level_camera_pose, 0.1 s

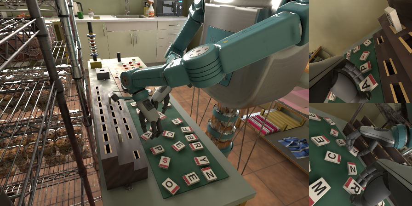R 34 464 649, -1 100 -1, -77 -1 -64, 28, tips 15 23 124, 21 66 126, 4 67 125. L -7 464 516, 1 100 -1, -73 2 69, 28, tips 15 -23 124, 21 -66 126, 4 -66 126. Base. Camera 501, 1 53 85, 100 -3 0
R508616412499600499423499436028t500500500i500500500m500500500 L498616379501600499427502569028t500500500i500500500m500500500 B500500500

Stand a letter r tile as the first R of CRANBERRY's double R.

R508614412498600500427499432013t501506499i500496499m500499500 L498615379497600503425496566013t500495500i500504499m500501500
